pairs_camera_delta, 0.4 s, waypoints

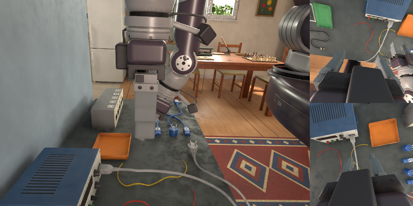R -39 74 575, -48 80 36, -1 -42 91, 50. L -15 19 340, -4 93 37, -1 -37 93, 94. Camera 444, 4 -93 -37

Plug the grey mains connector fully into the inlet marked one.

R: position x=-39 y=+51 z=-5 rotation rx=-2.6 ry=-1.2 rz=+0.3 | L: position x=+0 y=+0 z=+0
